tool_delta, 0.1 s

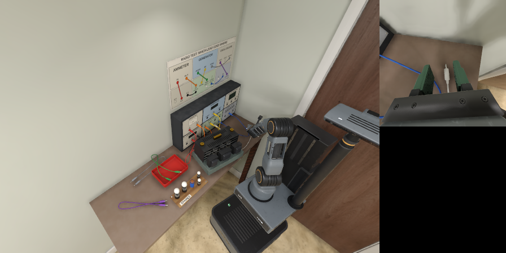R 505 985 1045, 31 55 77, 92 2 -39, 42. Base. Camera 1039, 1 68 73, 100 -1 0

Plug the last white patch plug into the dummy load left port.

R490502506497502500500
